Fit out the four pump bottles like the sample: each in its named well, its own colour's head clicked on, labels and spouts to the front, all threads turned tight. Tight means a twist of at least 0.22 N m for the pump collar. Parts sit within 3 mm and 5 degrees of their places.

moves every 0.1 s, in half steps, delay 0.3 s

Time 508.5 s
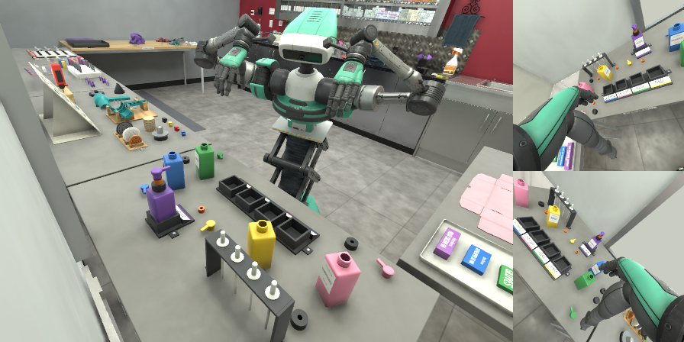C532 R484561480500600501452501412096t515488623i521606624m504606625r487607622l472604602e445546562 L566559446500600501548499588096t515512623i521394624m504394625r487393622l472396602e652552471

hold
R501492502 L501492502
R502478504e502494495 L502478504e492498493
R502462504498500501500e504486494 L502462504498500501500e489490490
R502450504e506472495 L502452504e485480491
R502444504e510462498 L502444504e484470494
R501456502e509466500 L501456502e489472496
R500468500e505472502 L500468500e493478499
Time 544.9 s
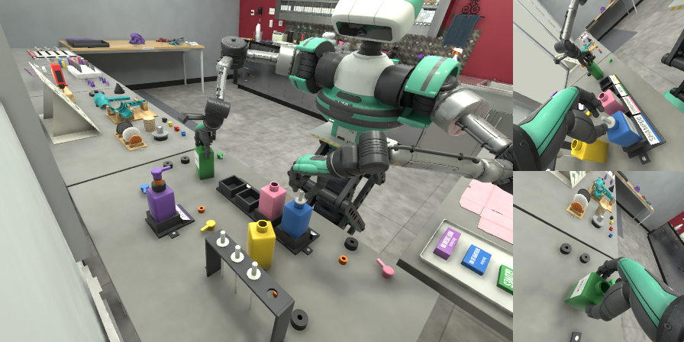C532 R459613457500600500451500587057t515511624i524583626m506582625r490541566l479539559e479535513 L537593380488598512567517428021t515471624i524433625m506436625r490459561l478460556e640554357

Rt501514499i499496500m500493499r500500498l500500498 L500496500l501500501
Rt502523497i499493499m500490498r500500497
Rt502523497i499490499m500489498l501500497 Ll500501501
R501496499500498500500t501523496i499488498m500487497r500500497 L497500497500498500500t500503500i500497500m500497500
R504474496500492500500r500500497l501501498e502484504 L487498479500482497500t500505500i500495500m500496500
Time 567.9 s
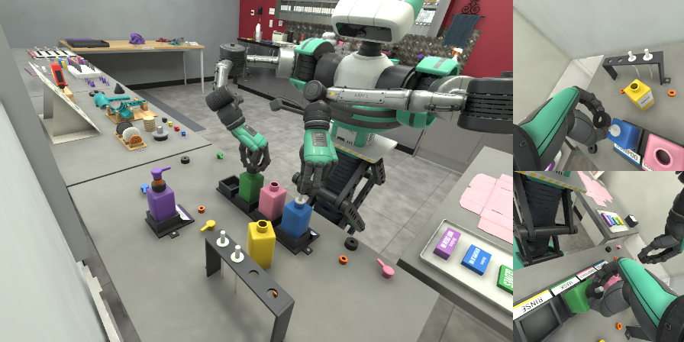C532 R505601416499600501596501471028t515524624i524566625m506567625r490543556l478542551e480539501 L537588379500600499496501600027t515476624i524434625m506433625r490458556l478458551e608526359

L500500500
hold
Rt501520494m500491497
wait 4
L499504499
L499508499499500501500
L499510499
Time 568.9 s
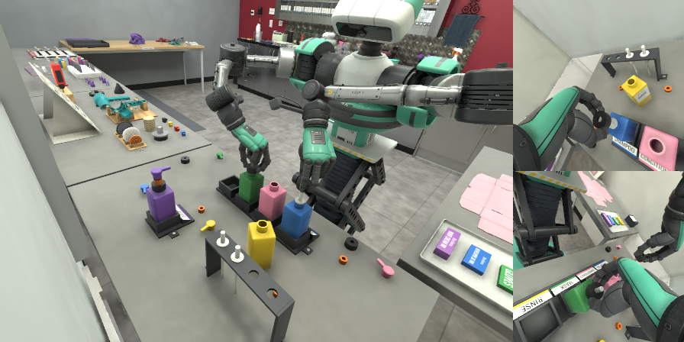C532 R505601416499600501596501471028t515524624i524566625m506567625r490543556l478542551e480539501 L537589382500600500496500600027t515476624i524434625m506433625r490458556l478458551e605523361

L499512499499500501500
L500512500
L500510500
L500510500
L500512500
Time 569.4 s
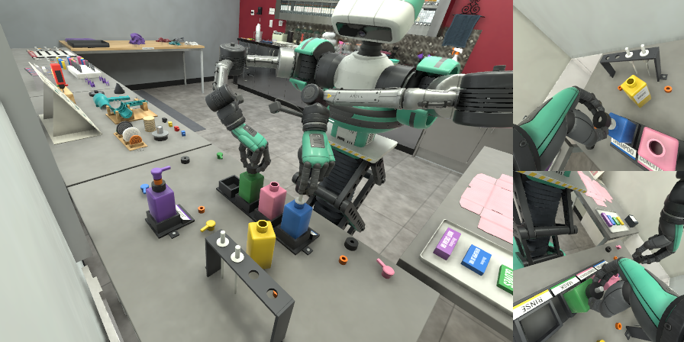C532 R505601416499600501596501471028t515524624i524566625m506567625r490543556l478542551e480539501 L537592381499600499496500600027t515476624i524434625m506433625r490458556l478458551e605524360

L500512500
L500510500
L500510500
L500512500
L500512500
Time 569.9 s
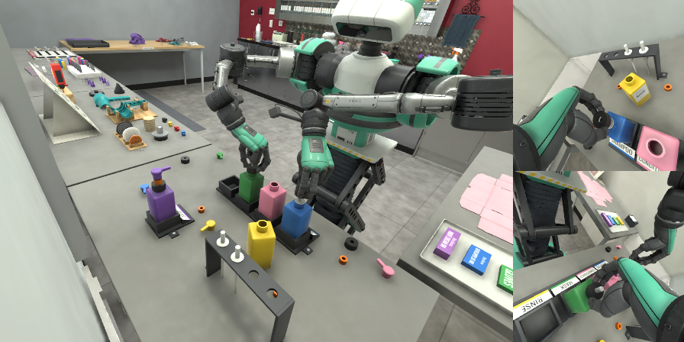C532 R505601416499600501596501471028t515524624i524566625m506567625r490543556l478542551e480539501 L537595381499600499496500600027t515476624i524434625m506433625r490458556l478458551e605526360

L500510500
L500510500
L500512500
L500512500
L499512501
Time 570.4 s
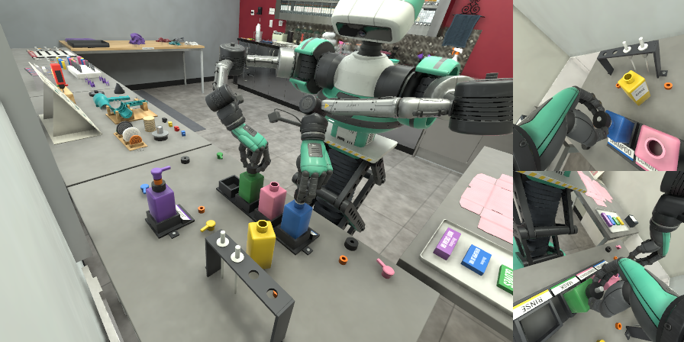C532 R505601416499600501596501471028t515524624i524566625m506567625r490543556l478542551e480539501 L537597381499600499496500600027t515476624i524434625m506433625r490458556l478458551e604527360

L499510501
L500510500
hold
hold
R500500500 L500500500
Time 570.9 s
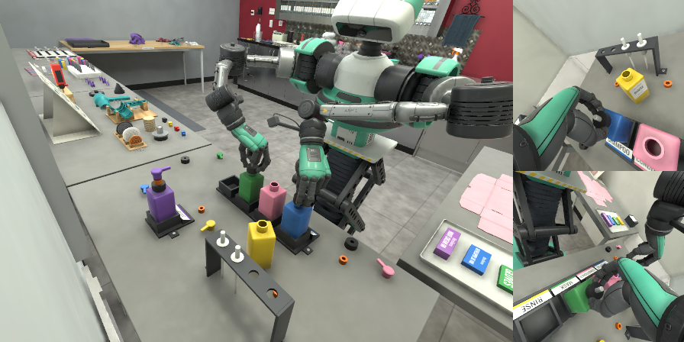C532 R505601416499600501596501471028t515524624i524566625m506567625r490543556l478542551e480539501 L537601381499600500496500600027t514476624i524434625m506433625r490458556l478458551e603529360

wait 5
R500500500499518499500 L500500500501520499500t503479494r499499499
R500500500499540499500t501521494i498490497 L500500500503544497500
R500500500500570500500 L500500500501576499500
R500500500500592500500e502476568 L501500501500600500500e590490480
R501502501500594500500 L501500501500602500500
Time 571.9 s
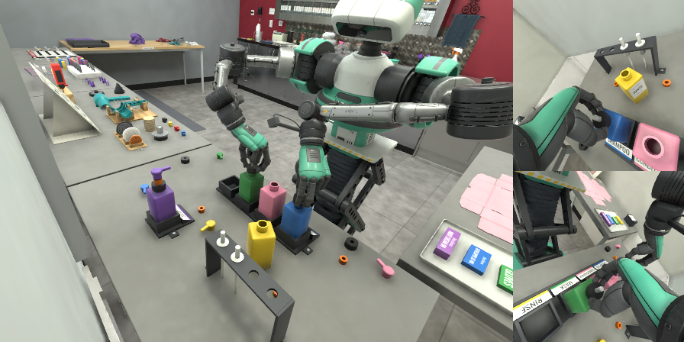C532 R505601416499600501594501466028t515524624i524566625m506567625r490543556l478542551e479539503 L536601381499600500501500600027t515476624i524434625m506434625r490458556l478458551e604529360

R501502501500586500500e507456542 L501500501500592500500
R500502500500580500500 L500500500501586501500
R500502500501576499500 L500502500501582501500
R501502501501574499500e500498508 L500502500501580501500e554494504
R499502501500574500500 L500502500500580500500t500479495i498513497m500508497
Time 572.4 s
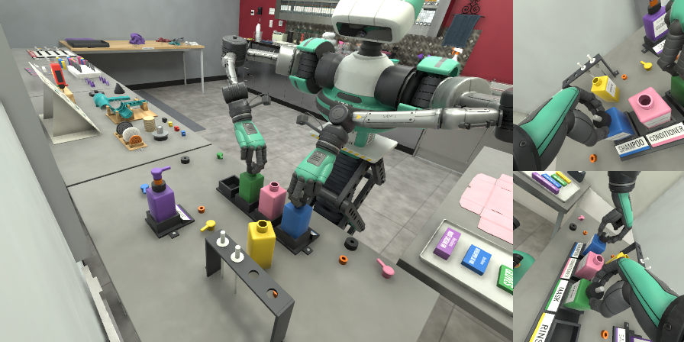C532 R505601416499600501547501412028t514524624i523566625m506567625r490543556l478542551e480532517 L537601382501600500572499569027t516476624i524434625m506434625r489457556l478458551e625528356

R499502501500570500500 L501502501501576499500
R499500499500568500500t504521495m500489497 L501502499503572500500
R499502499500566500500 L501502496501568501500
R500502500500568500500 L500502497500570500500e497538494
R500502500501570499500e500496439 L501502499500576500500e488560492
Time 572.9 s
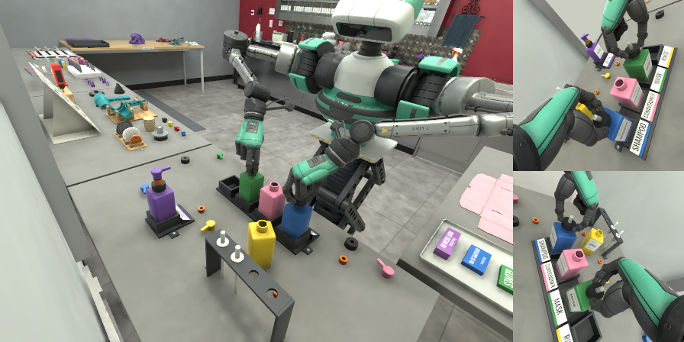C532 R505601416500600500483500401028t513524624i523566625m506568625r490543556l478542551e480530518 L537601382501600500600499502027t515476624i524434626m506434625r489457556l478458551e638527357

R501502499503572500500 L501502499501578499500e474560492
R499502499503584500500 L501504496501590499500
R500502500503598500500 L501504499501606499500
R500502500503608500500e520514395 L501504499500618500500
R499504499501610499500e525510400 L499504499499620499500e390510509
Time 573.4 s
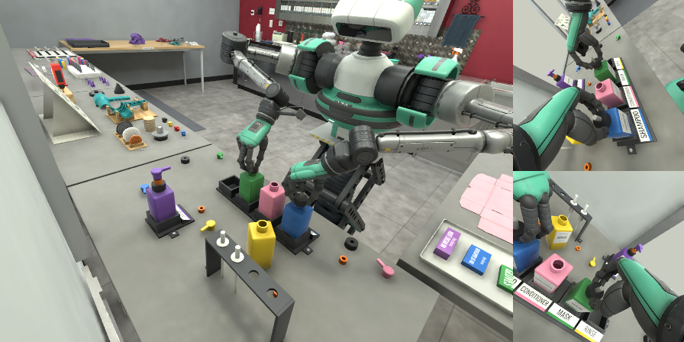C532 R505600416501600499428500430028t514524624i523566625m506567626r490543556l478542551e480530505 L537601381500600500580500440027t515476625i524434626m506434625r489457556l478458551e637536355

R500504500501610499500e535486407 L500502497499620499500
R501502501504610498500e544454415 L500502497499620499500e392492524
R501502501504596498500t504521494m500489496e545446432 L500502497499604499500
R501502501501574499500e535460454 L499502499497578497500
R501502501501544499500 L499502499497548497500
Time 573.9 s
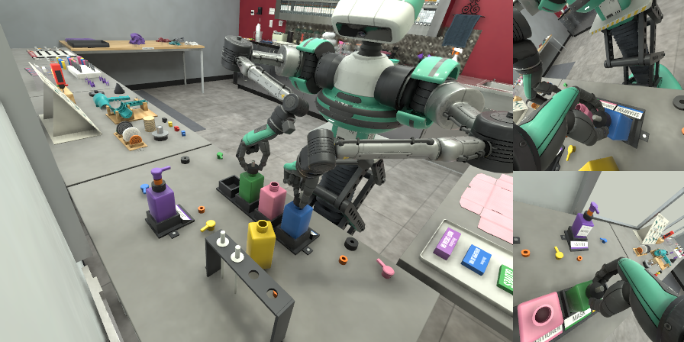C532 R505601415500600498402501518028t514524624i523566625m506567626r490543556l478542551e485530481 L537601381499600501490501401027t515476625i524434626m506433625r489457556l478458551e613541356

R503500500501518499500e508496488
R501500499 L500500497
hold
hold
R501500499500498500500t502519495m500491497 L499500499t501481495i498511497m500507498
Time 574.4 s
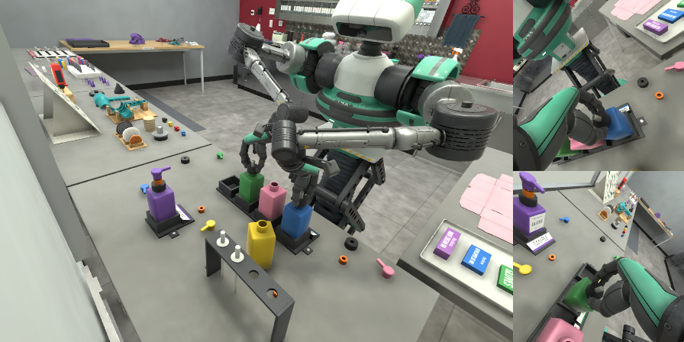C532 R504601416500600499426500568028t516524624i523566625m506567625r490543556l478542551e493522470 L537601381500600502435501424027t515476625i524434626m506433625r489457556l478458551e599540361

R501500499500494500500t501509498i499496499m500496499 L497500500500496500500t500491498i499505499m500503499
R503502500500484500500t500499500i500501500m500501500 L497500500500486500500t500501500i500499500m500499500
R503502500500472500500 L500500500500472500500
R501500499500448500500t500498500i500501500m500502500e494480521 L500500500500448500500t501502500i500499500m500499500
R500500500500422500500t499498500i500501500m500502500 L501500499500422500500t501502500i500498500m500498500e559498478
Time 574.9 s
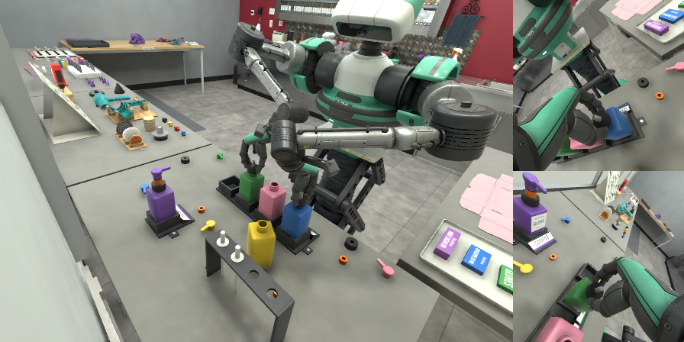C532 R505601415500600500425500566028t516524624i523567625m506567625r490543556l478542551e493522470 L537601381500600502436501423027t514476625i524434626m506433625r489457556l478458551e599540361

R501500501500400500500t499497500i500503500m500504500 L501500499500402500500t501503500i500496500m500497500
R504500501499388499500t499495500i500507500m500507500r500498503l500498503e474474574 L501500501500390500500t501506500i500491500m500493500r500502504l501502503e598496477
R503498503499382499500t499497500m500505500r500498506l500499503 L500500503500382500500t500503500i500493500m500493500r500501504l500501503
R503498503497382500500r500499504l501498506e473486604 L501500501499382501500i500496499m500496500r500502507l501502505e606486493
R501498501497390500500r500500502l501499504 L501498501500392503500i500500499l500501503
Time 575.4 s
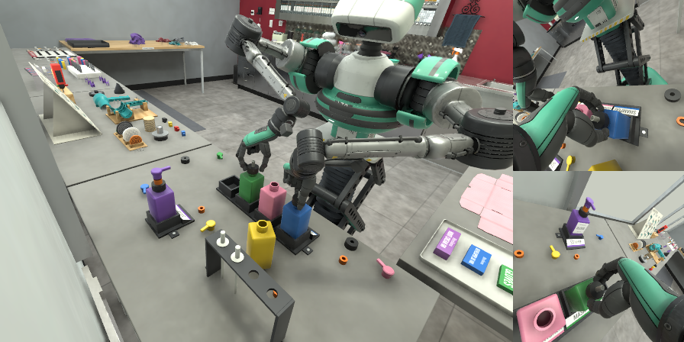C532 R505601415501600500400501505037t516520624i524571626m506571626r490543556l478542551e490517478 L537602381501600501496501400036t515480625i524429626m506429625r489457556l478458551e611540357

R500498503497398500500r500500502l500500503e486502597 L500498503501400501500m500501500r500500504e572472505
R499500501499408499500l500500502 L500500503501410501500r500500502l500500502
R497498500499418499500r500500502 L500498500500420503500r500500502e538468506
R497500500499426499500r500500502e505490538 L501500501500426500500
R499500499499430499500r500500502l500500501e512470517 L501500501501430499500r500500501l501500502
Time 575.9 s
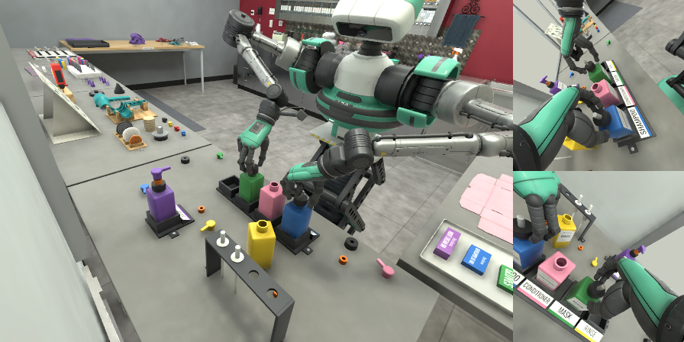C532 R506601416500600501443501418044t515517624i524576626m506575626r490541562l478540557e484514503 L537602381501600501582500442043t515483625i524424625m506424625r490459564l478460556e635536355

R497496497497438500500 L500496500500438500500r500500501
R497500500497444500500r500500502e500502506 L501502501500444500500
R497498500499446501500r500499501l501499501e485540519 L499498499500446500500
R497498500500446500500r500499501e477572522 L497498500500446500500
R499500501500438500500e474594519 L499500501500440500500
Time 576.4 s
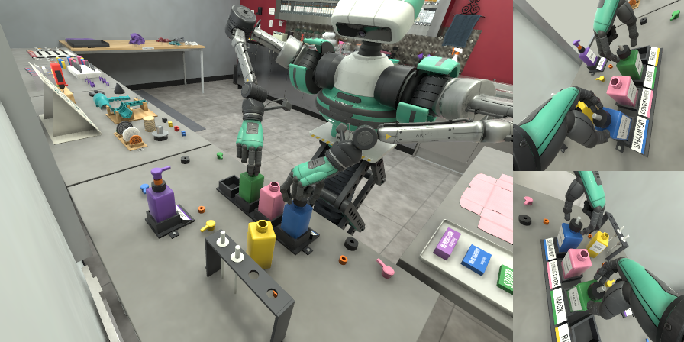C532 R505601416500600501503501400044t515517624i524576626m506575626r490541565l478540559e485511512 L537602381500600501600500501043t515483625i524424625m506424625r490460566l479460559e640530356

R499500501500428500500e479600508 L500500500500430500500
R497498503499420499500e487582485 L500498500500422500500
R497502503500408500500 L501502501499408499500
R497498497497392500500 L500498500499394499500e390496509
R500502497497382500500 L500502500500384497500
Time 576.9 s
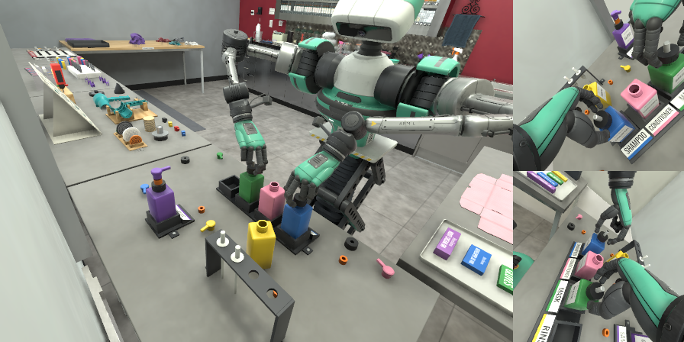C532 R505601416500600501551501414044t515517624i524576626m506575626r490540566l479539560e480529515 L537601381500600501587500549043t515483625i524424625m506424625r490460566l479460559e633530356

R499500499499380501500e512514394 L500500500500382497500e389512522
R499498499500396500500 L500498503499400499500e413502525
R501498499500420500500 L503498503499424499500e433484527
R503500500500452503500 L503500503501454499500e458480521
R500500500500480503500 L501498501501480499500
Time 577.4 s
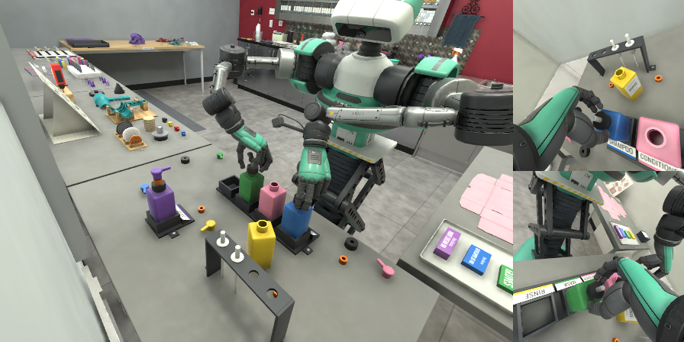C532 R504601416500600500600500503044t515517624i524576626m506576626r490540566l479539560e480539496 L537602381500600501501499600043t515483625i524424625m506424625r490460566l479460559e607531358

hold
L500500500500500500500
Rt500502500i500499500m500498500 Lt500498500m500501500
R501500501501502501500t500507500i500493500m500493500 L499500501500502500500t500493500i500506500m500507500
R501500501500504503500t500512500i500488500m500488500 L499500501500504500500t500487500i500511500m500512500
R500500500500512503500t500512500i500488500m500488500 L499500501500512500500t500488500i500511500m500512500
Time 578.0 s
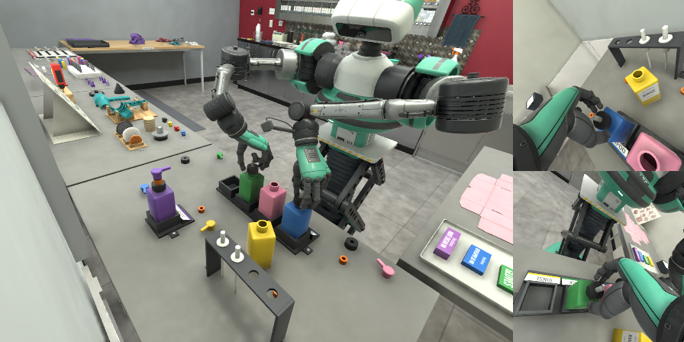C532 R504601416500600500595500532044t515517624i524576626m506576626r490540566l479539560e483539486 L537601382500600501473500596043t515483625i524424625m506424625r490460566l479460559e598528362

R500498500501522501500t500501500i500494500m500499500 L500500500500522500500t500499499i499500500m500500499
R500500500500546500500t501507498i500498499m500496498l500500499 L500502500500544500500t501490497i499500499m500502498r500500498l500500499
R501502501500572500500t503517495i499496498m500493496r500500497l500500498e485494566 L500502500500570500500t501481494i499504498m500506496r500500497l500500497e549482486
R500500503500594500500t504524493i498492497m500489495l501500497 L500500500500592500500t501479494i499508498m500509497l501500497
R500500503499610501500i498490497m500488495r500500497e489484599 L500500500500608500500t500481495r500500497e597488479
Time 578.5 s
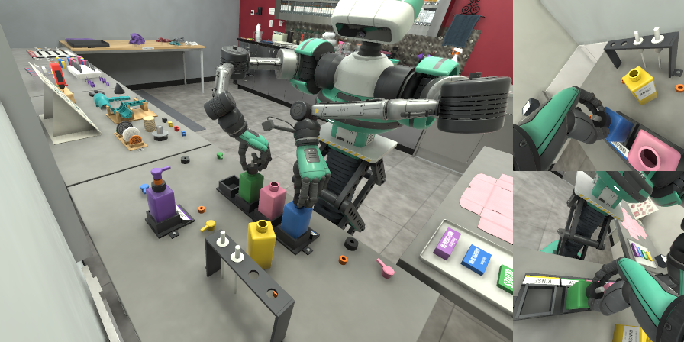C532 R505601416499600501597501524030t514522625i524566626m506568627r490540566l479539560e482539488 L537601382500600500481500598030t515477625i524432626m506432626r490460566l479460559e600527362

R501500501499614501500t503522494i498489497m499487496r500500497l501501497 L501500501500610500500t500481495i499510498m500512497r500500497l501499498
R503500500499608499500m499487496r500500497e502470579 L503500500500604500500l501500498e604504488
R503500500499598499500r500500497l500500498e506458561 L500500497501596501500m500511496r500500497l500500498
R501500501497584500500r500500497l500500498 L499500499501584501500
R501500501497574500500 L499500499501574501500t499479494i499508498r500499497l500500498e552500503
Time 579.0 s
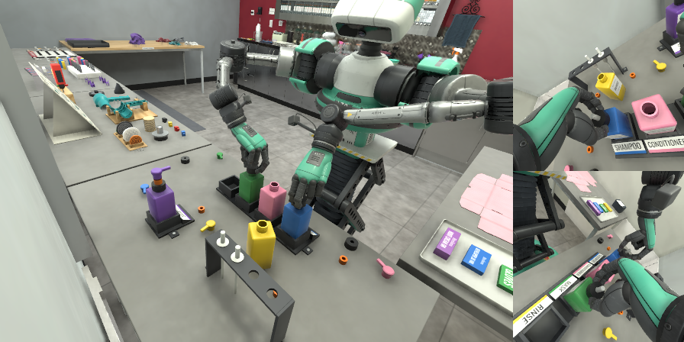C532 R505602416498600501582502443028t515525624i524567625m506568625r491540562l480539556e479536509 L537602382501600500560499580027t516474624i523431625m506431625r490460562l479460556e620524357

R501500501500572500500r499501498l500501498e505484513 L500500497501570501500e536484506
R501502501501570499500e500512506 L500500497501568501500
R500502500500568500500 L499502499501566501500r500499498l500499499
R499500499501568501500r500501499l500501499 L497500497500564500500e503516497
R500500497500570500500 L497500497500566500500
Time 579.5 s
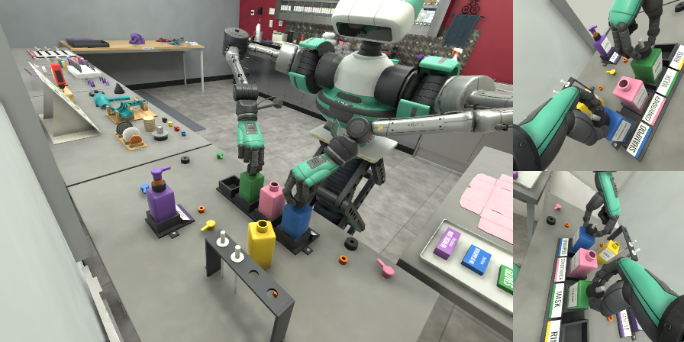C532 R505601416499600501519501402028t515525624i523566625m506568626r490540558l479540553e481528518 L537602382501600500599499516027t516474624i524432625m506432625r490459558l479460553e636524357

R500502497500574500500 L497500497501570501500r500499499l500499499
R500500500500578500500r500501499l500501499 L499500499501574501500e488582489
R500500500501584501500 L499502499500582500500
R501502499501598501500 L504502496501598499500
R500502497501614501500 L499500499500612500500
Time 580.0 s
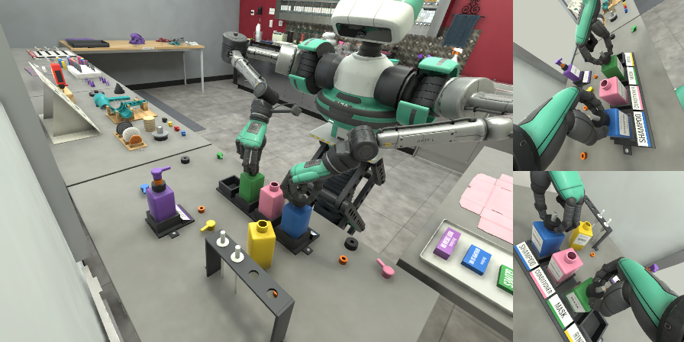C532 R505601416500600500457500410028t515525624i523566625m506568626r490541557l478541552e480531514 L536602381500600500590500457027t515474624i524432625m506431625r490458556l478459551e636528356

R499502499500620500500e523516382 L497500500500618500500
R500502500501620499500e534498389 L497500500499620499500
R501502501503620500500e544460398 L500500500499620499500e390498523
R501500501503614500500e551436408 L500498500499612499500e400486530
R501500501503592500500e548440435 L500498500499590499500
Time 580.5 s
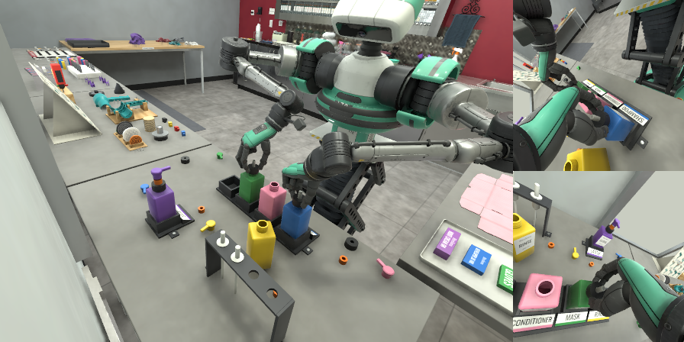C532 R505602415500600499402500480028t515525624i523566625m506568626r490542556l478542551e482533489 L536602381500600501521501402027t515474624i524432625m506431625r490458556l478458551e620541355

R501500501501566499500e531468461 L500498500497564500500
R500500500500534500500 L500500500496532499500
L499496499496510499500t498484495i500506498m500509497r499499500
L500498500499502499500t498486497i500505499m500507498
R503500500
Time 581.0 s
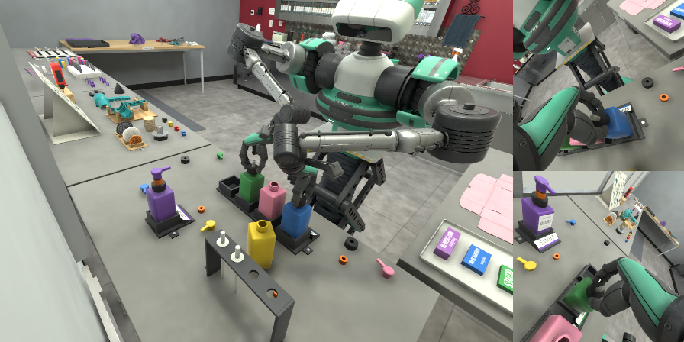C532 R505602416499600500423499564028t515525624i523566625m506568626r490542556l478542551e493522470 L537602382500600502438502421027t515474624i524432625m506431625r490458556l478458551e599540361

Lt499486496
Lt500486496m500508497
Rt502520494i499490497m500489496r500501499 Lt500487497i499504499m500507498
R500500500501498499500t501509498i500496499m500495498 Lt500494499i500502500m500503499
R500500500500496500500t500499500i500501500m500501500r500499500 L500500500500498500500t500501500i500499500m499500500
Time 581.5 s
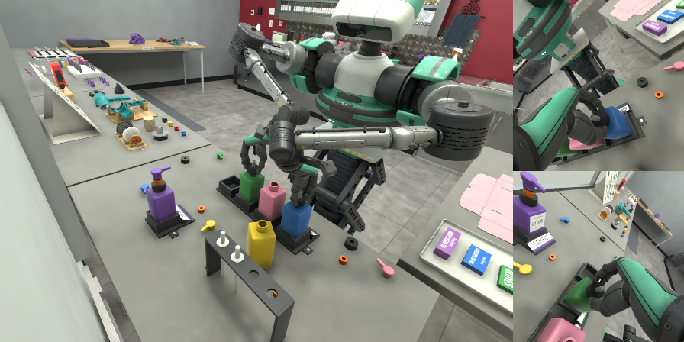C532 R505602415499600500426499567028t515525624i523566625m506568626r490542556l478542551e493522470 L536602382501600501435501424028t514475624i524432625m506431625r489457556l478458551e598540361

R500500500500490500500r500499501 L500500500500490500500t500501500m500499500
R501500501500478500500t500499500i499502500m500502500 L500498500500480500500t500501500i500498500m500498500
R501500501500454500500t500498500i500502500m500502500 L500498500499456501500t500502500i500498500m500498500
R501500501500430500500t500496500i500504500m500504500e491476530 L500500500499430501500t500504500i500496500m500496500e555498480
R503500500500406500500t500493500i500507500m500506500r500500503l500498504 L501502499500406500500t500506500i500494500m500495500r500502503l501502504
R503498500500390500500t500496500i500505500r500499504l500499503e478468567 L503500500501392501500t501504500m500497500r501503504l500501503e594496476
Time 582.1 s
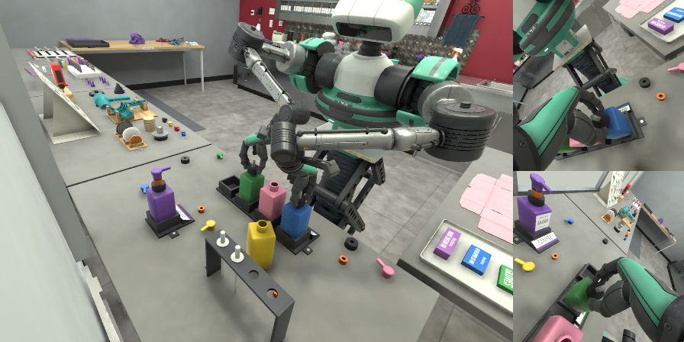C532 R505602415499600500422499563031t515523625i524568626m506569626r490542556l478542551e493521470 L536602381501600501438502421031t514477625i524431625m506429625r489457556l478458551e599540361

R501498501500384500500t500499500r500499507l501498505 L501500501501384501500i499497500r500502506l501502505
R500498503500382500500l500500503e472482600 L501500501501382501500l500500503e607486488
R502498504499388499500r500500504l500500503 L501500501501388501500r500500503l500500503
R503498503500396497500l500500502e475520605 L500498503499396501500r500500502l500500502
R499498501499404499500r500500502 L500500503499406501500r500500502e558466505
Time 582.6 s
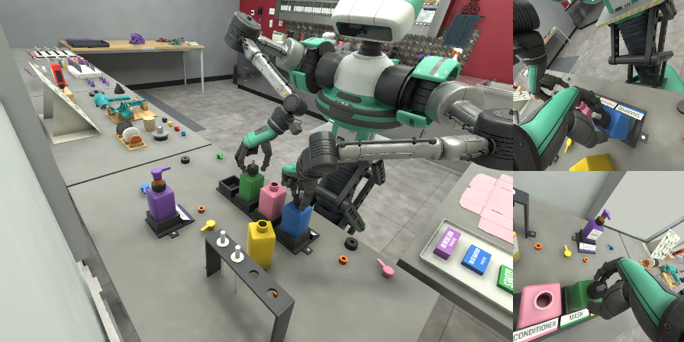C532 R505602415499600501402500479044t515517625i524576626m506576626r490541561l478540555e488515485 L536602381501600500521500402043t515482624i524424625m506424625r490460560l478460555e619540355

R496500502499414499500l501499502 L499500501501416501500r500500502l501500501
R497500500499422499500 L500498500501424501500r500500502l501500501
R499500499500426500500 L501500501500426500500e520496502
R499498499500434500500 L501500501500432500500e511518500
R497498500499440499500 L501500499500438500500l500501501
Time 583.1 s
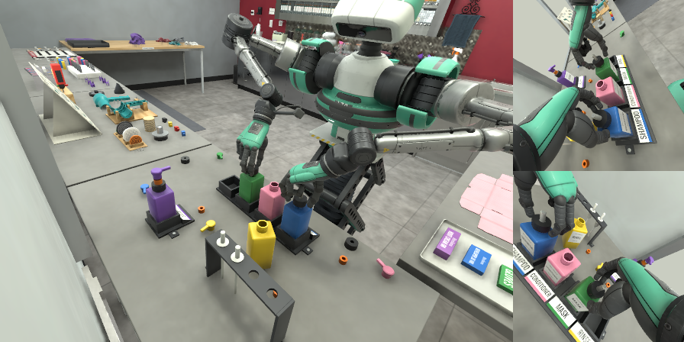C532 R505602416500600501459501409043t515518625i524576626m506576626r490541566l478540558e483517509 L536602381500600500590500457043t515482624i523424625m506424625r490460564l478460558e637533356

R497500500499444499500e493522513 L500498497500442500500
R497500500500442500500e482562519 L497498500499444501500
R499500501500436500500 L499500501499438501500
R497498503500428500500e484586502 L499500501500430500500
R499498501500422500500e487588485 L500498500500424500500
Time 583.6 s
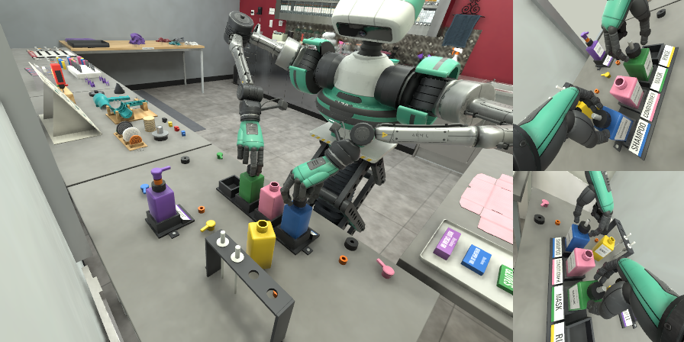C532 R505602416499600501517501402043t515518625i524576626m506576626r490541566l479539559e483517514 L537602381500600501599499515043t515482624i523424625m506424625r490460566l478461559e639534356

R496502502500408500500 L500500500500410500500
R497500497500392500500 L500500500500394500500
R500500497500382500500e504520402 L500500500500384497500e380510516
R500500497500380500500 L501500501500384497500e382498526
R499498499500396500500 L501500501500400497500e402476531
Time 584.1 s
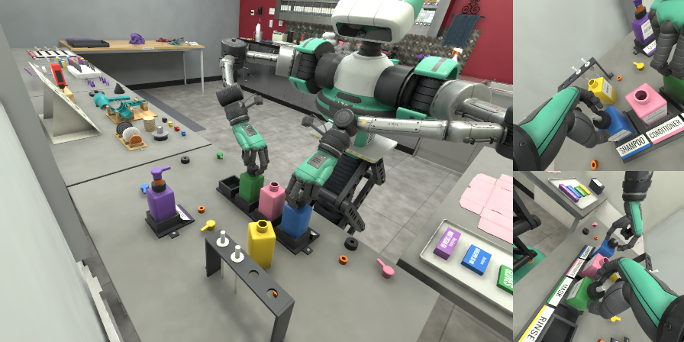C532 R505602416499600501576502435043t515518625i524576626m506576626r490541566l479539559e479537511 L537602382499600501568500573043t515482624i523424625m506424625r490460566l478461560e626535355

R500498500500420500500 L501498501499422499500e427458530
R500498500501452501500 L501496501499452499500e458462521
hold
L501500501501496499500
hold
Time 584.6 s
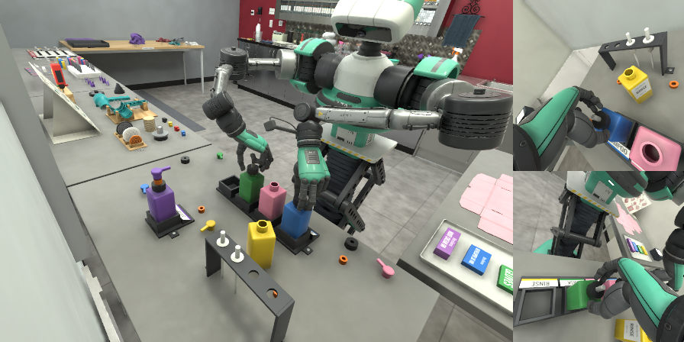C532 R504602416500600500598500518043t515518625i524576626m506576626r490541566l479539559e482540488 L537602381500600500488500599043t515482624i523424625m506424625r490460566l478461560e600532361

Rt500502500i500498500m500498500 Lt500499500i500501500m500501500
R501500499499500501500t500507500i500493500m500492500 L500498500500502500500t500493500i500506500m500507500
R501498499497502500500t500512500i500488500m500487500 L501498499500504500500t500488500i500512500m500512500
R501498499497512500500t500512500i500488500m500487499 L501500499500512500500t500488500i500512500m500512500
R500498500500522500500t500499500i500497500m500499499 L500500500500522500500t500499499i500500499m500500499
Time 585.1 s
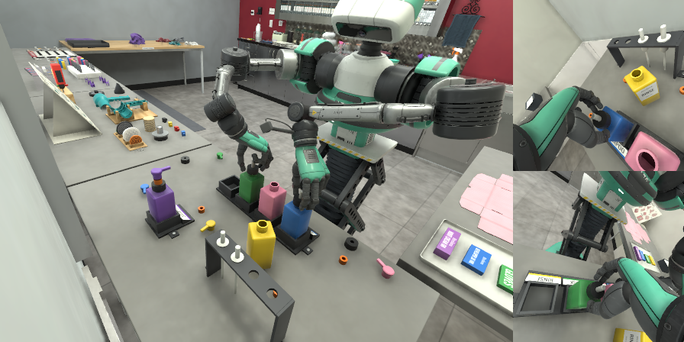C532 R504602416499600501595500531043t515518625i524575626m506576626r490541566l479539559e483540486 L537602382501600500473500596043t515482624i523424625m506424625r490460566l478461560e598530362

R500500500500544500500t501508498i499498499m500497498r500500499 L500500500501544501500t501490497i499500499m500502498r500500499l501499499
R501502501500570500500t502518495i499495498m500493497r500500497l500500498e485496563 L500502500503568500500t501481494i499504498m500506496r500500497l501500497e550482484
R500500503500596500500t503525493i498490497m500489496 L500500500500592500500t501479494i499509498m500509497l501500497
R500498503500610500500t503522493r500500497l501500497e489486599 L501500501500608500500t500481495m500509497r500500497l501500497e597488479
R501498501499612499500t503523493i498488496m500487495r500500497 L501500501500610500500t500481495i499511498m500511497r500500497l501499497
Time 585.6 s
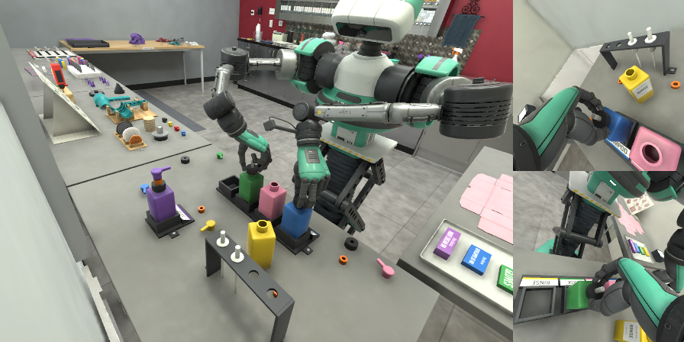C532 R505602416499600500599501514030t514523625i524567626m506568626r490541566l479539559e482540490 L537602382500600501492499600030t516476624i523430625m506431625r490460566l479461559e602529361

R503498500497608500500l501501498e501470583 L501500501501604501500e604502488
R503500500499598499500r500500497l500500498e505458562 L500500500501596501500r500500497l500500498
R503500500499586499500 L499500499501584501500t500480494m499509496l500500498
R500498500500578500500r499500497l500500498 L500500497501576501500t500479494i499509498m499509497r500499497l500500498e553494506
R501500501500572500500e503492517 L501502499501572501500
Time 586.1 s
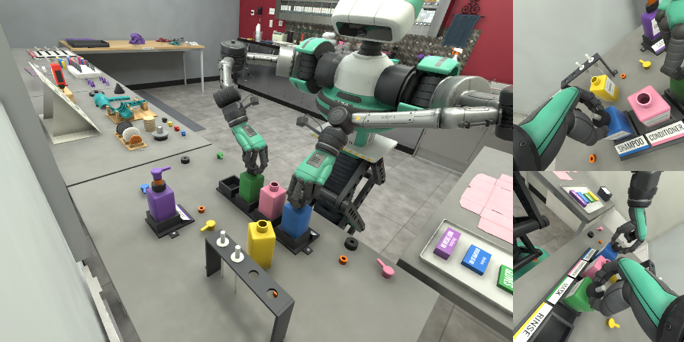C532 R505602416499600501570501428027t515525624i524567625m506568626r491540561l479540556e479536513 L537602382501600501574499567028t516475624i523431625m506432625r490460561l479460555e625527356

R501500501500570500500e498524511 L500500500501568501500e520488502
R500504500500572500500t504523493r500501498l500501498 L499502499503566500500r500499499l500499499
R499500499500572500500 L497500497501566501500
R500500497500572500500 L497500497499570501500
R501498499500576500500 L500502497500576500500t499480494r499499499l500499499e493560490
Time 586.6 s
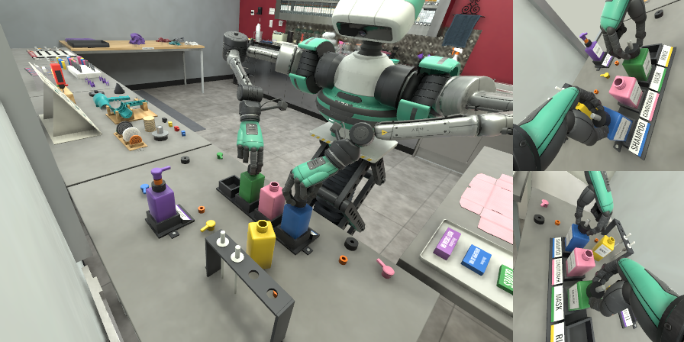C532 R505602416500600500513500401027t514525624i524567625m506568625r490540558l479540553e480532519 L537602382501600501600499509028t516475624i523431625m506432625r490459558l479460552e638526357

R500500500501580501500t504523493m499488496r500502499l500501499 L500502500500580500500
R499500499503590500500 L501502499500588500500
R499500499501606499500e507504394 L500500500500604500500e428522498
R499500499500618500500 L500500500500616500500
R499500499503620500500e526510382 L500500500500620500500e396512509
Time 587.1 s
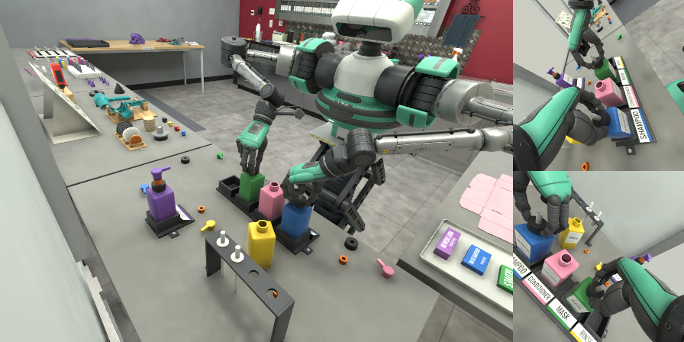C532 R505602416500600499442499418027t515525624i524567625m506568625r490542556l478541551e479534511 L536602381500600501581500442028t515475624i523431625m506432625r490458556l478459551e635534355

R501502499504620498500e538480384 L500500500500620500500
R503500500503620500500e548442394 L500498500499620499500
R501500501503608500500e551432414 L500498500499606499500
R500498500503586500500e544442442 L500498500499582499500
R501498499501556499500e530462465 L501498499497554500500
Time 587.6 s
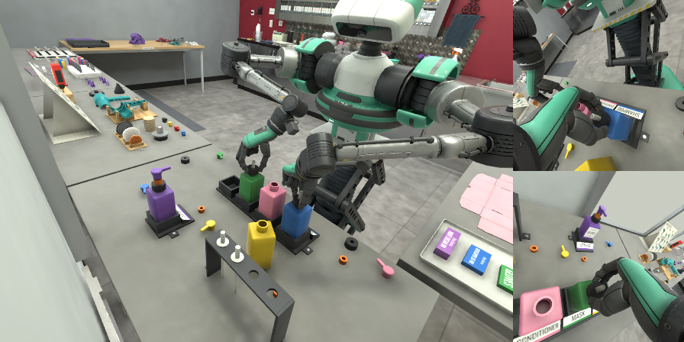C532 R505602415500600499400501508027t515525624i524567625m505567625r490543556l478542551e484534483 L536602381499600502493502400028t515475624i523431625m506432625r490458556l478458551e612539357

R503498500501526499500 L501498499496526499500t499483496i499508498m501508497r500499499
Lt499486497i499506499m501506498
Li499506498
hold
hold
